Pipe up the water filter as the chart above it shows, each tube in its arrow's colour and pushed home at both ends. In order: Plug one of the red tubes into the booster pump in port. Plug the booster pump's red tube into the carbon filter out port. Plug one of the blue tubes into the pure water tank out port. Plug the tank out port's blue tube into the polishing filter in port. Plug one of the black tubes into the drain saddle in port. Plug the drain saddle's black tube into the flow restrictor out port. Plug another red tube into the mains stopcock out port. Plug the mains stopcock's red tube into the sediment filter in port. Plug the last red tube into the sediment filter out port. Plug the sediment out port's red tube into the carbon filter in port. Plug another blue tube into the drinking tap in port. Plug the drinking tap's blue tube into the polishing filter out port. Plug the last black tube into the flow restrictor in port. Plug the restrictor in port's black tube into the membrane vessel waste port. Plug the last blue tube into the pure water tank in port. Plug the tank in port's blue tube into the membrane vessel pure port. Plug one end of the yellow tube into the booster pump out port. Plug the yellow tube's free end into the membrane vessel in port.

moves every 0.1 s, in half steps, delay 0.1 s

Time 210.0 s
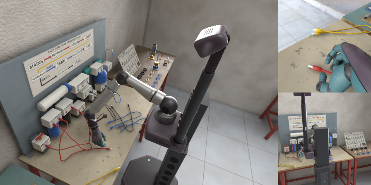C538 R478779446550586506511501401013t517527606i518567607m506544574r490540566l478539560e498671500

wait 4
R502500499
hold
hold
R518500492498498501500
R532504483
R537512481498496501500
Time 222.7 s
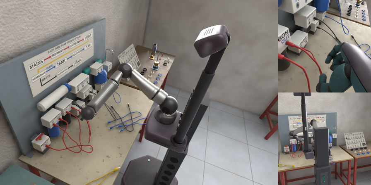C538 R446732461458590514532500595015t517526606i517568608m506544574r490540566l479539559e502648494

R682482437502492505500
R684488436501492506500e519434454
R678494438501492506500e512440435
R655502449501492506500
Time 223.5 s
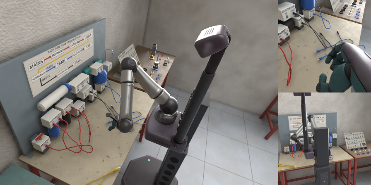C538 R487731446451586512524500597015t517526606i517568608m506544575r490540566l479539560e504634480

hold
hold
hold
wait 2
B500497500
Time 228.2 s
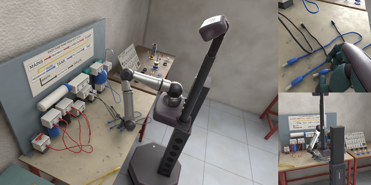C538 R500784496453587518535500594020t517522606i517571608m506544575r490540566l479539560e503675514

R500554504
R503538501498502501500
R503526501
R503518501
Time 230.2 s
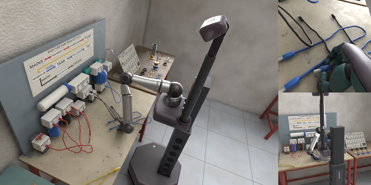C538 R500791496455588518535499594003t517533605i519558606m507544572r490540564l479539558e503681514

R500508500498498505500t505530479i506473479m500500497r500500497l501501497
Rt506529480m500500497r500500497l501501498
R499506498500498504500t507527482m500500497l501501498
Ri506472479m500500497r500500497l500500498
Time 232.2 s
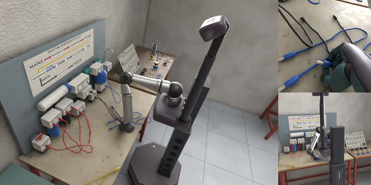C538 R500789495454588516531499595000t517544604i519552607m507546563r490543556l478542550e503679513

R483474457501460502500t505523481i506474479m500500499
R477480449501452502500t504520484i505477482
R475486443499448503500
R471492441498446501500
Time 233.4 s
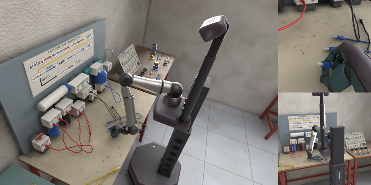C538 R486790469455587479458500591000t517543605i520550608m507546562r490543555l478542550e503673497

hold
R498504496
hold
hold
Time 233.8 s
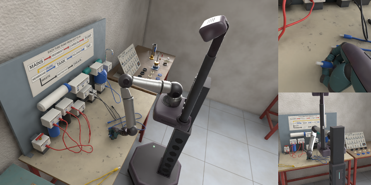C538 R485791467455587477455500589000t517543605i520550608m507546562r490543556l478542550e502674497

hold
Rt504516489i504483487
R501500502500498500500t503510493i502490491m500500502r500499502l500499501
Rt501496500i499506498m500497505r500499503l501498505e499502507
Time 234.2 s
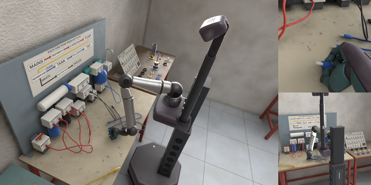C538 R485791467455587477454500589000t517543605i519551608m507546563r490543556l478542551e502674497

Rt500483501i497518500m500499507r500499506l501498507
Rt500481503i497519501m500499510r500499505
R503498501500498500500i498515500m499500509r500499505l500499503
Rt500493500i499508499m499500508r500499504l500500502
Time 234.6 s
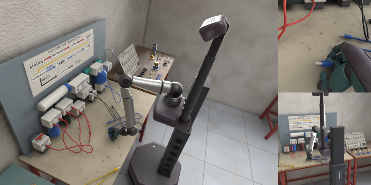C538 R484791467456587477454500589016t517525607i517571609m506543572r490541562l479540557e502674497

Rt500498499i500504498r499500505l500500502
Rr499500505l500500502
R503496501500504500500i500499499
Ri500498500m500500499r500499501
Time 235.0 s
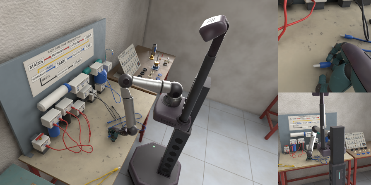C538 R485791467456587477453500588021t517523606i517575607m506544577r489540568l478539560e502674497

Ri500497500m500500498
R502498499i500497500
Ri500497500r501500499
hold
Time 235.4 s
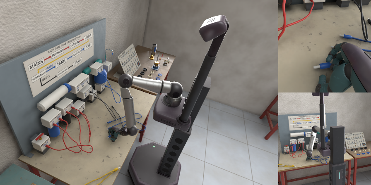C538 R485791467456587478455500589019t517523606i517572607m506544575r490540567l478539560e502674497

Ri500498500
Rt500501500i500500501
R500500504498488501500t500503499i500496499m500500499r500501499
R498500510498474501500t501512496i502488495m501500497r500500497l500500498
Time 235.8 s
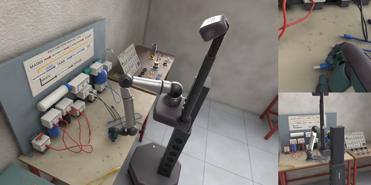C538 R485791467456587477454500589017t517524606i517571608m506544575r491540567l479539560e502674497

R498500514498460501500t502519493i504481491l501500497
R499502518498454501500t502519493i503483492m500500497r499500497
R500508515500460500500t500492502i499507504m500500502r499500502l500500501
R500514511t499484506i497515508
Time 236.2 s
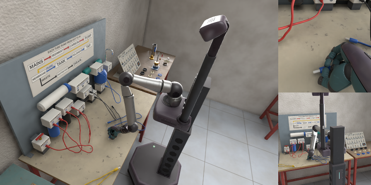C538 R484791469461586468437500577000t518540600i520555601m506544572r490540563l479539557e503671501

R503516507t498479508i496518509m500500502
Rt499486504i497513505m500500501r500501503l500500501
Rt500498501i499504501
Rt500503499i501498499r500501501
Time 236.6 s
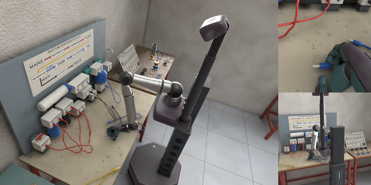C538 R484792469463587467432500574022t517520607i517571608m506543574r490539566l478539559e503671501

Rt500514496i502487495m500500497r500501498l501500499
Rt501522491i504478489r500500497l501500497
Rt502522491i504479489m500500497r501500497
R503504501t502513495i502488495m500500497r501500497l501501497
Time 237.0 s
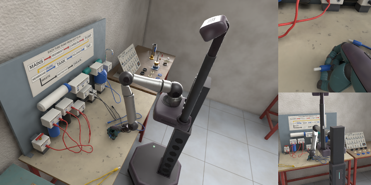C538 R484792470463587467432499574001t516535603i519559603m506543571r490539563l479539557e503671501

R504498498t502506499i501493499m500500497r500500497
R504492498496492500500t502501501i500496501m500500497r500500497l500500498
R503490501497474499500t502499501i500498501m500500497r500500497l500500498
R498488505497456499500t502499501i500498501m500500497r500501497l500500498
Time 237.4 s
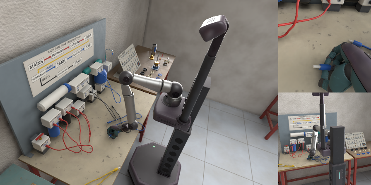C538 R484792469465587465430500571002t517535604i518560606m507544567r490539559l479540554e503670502

R495490509499442498500m500500497l500501498
R495494509501438497500t500500501m500501499r500502500l500501499
R500502509504444498500i500498500m500501501r500502501l500500501
R501508506502458499500m500500503r500502503l501499502
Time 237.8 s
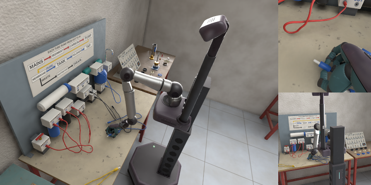C538 R484791470478587457412501547002t518534606i518558607m507544565r490541558l478541553e504665507

R501516506502474499500m500500504r500500503l501499503
R501518502m500499504r500500503
Rl500500502
Rm500500503r500500502
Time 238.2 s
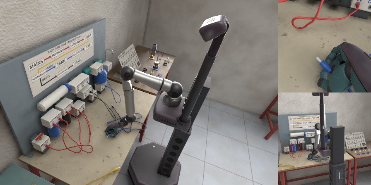C538 R484792470483588455407501537001t518534606i519558607m507543569r490541562l479540556e504666509

Rl500500501
Rl500500501
R503508501i500500501m500500502
Rr500500501
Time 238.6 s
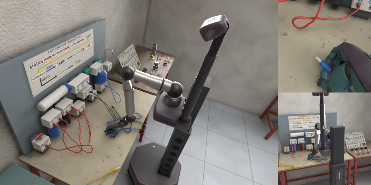C538 R484793470483588455407501537001t519534605i519558606m507544570r490541563l478540557e504666509

Rt499499501i500501501
R503504501t498495501i499505501m500500502r500499501l500500501
R503502501t498490502i498512501r500500502
R503500501t498488502i498515501m500500503l500499502
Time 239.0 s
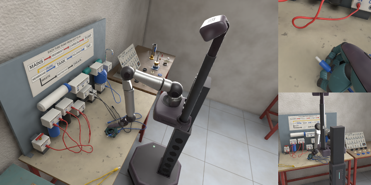C538 R484793471483588456407501537005t519532605i518560606m507543571r490540564l478540558e504666509

Rt498487503i498514502r500500502l500500501
R504500498t497490502i498510502m499500502
R504498498t497492500i498507501l501500501
R504496498t497494500i499505501m500500501
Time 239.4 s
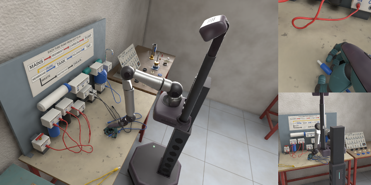C538 R483792470483588455407501537022t517521607i517573607m506543574r491540566l478540559e504665509

R504490500i499504501
R503478501t501506499i501495499m500500499r500500499l500500499
R503464501t502517496i503484495m500500497r500500497l500500497
R503452501t503526491i504475489
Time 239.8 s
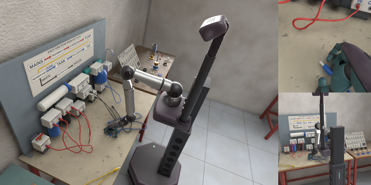C538 R484790470483588455407501537017t516524605i517570606m506543573r491540565l479539559e505663509

R501452502t500497501i499503502m500500501r499500501l500500501
R503464501l500500502
Rt499485505
hold
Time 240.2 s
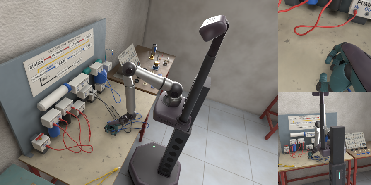C538 R484784470483588456407501537019t517523606i517571608m506543574r490540566l479539559e506657509

Ri500501500
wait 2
R503486503498510501500
R507472506498520501500
R512464508498538501500
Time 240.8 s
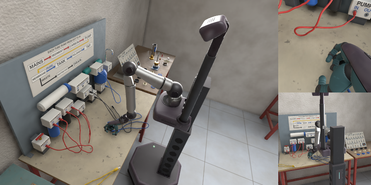C538 R484783471482588456408501539021t517522606i517572608m506543574r490540566l479539559e507656509

R518462510499554503500
R523468512501564502500
R524474515501570502500
R525480517501572502500
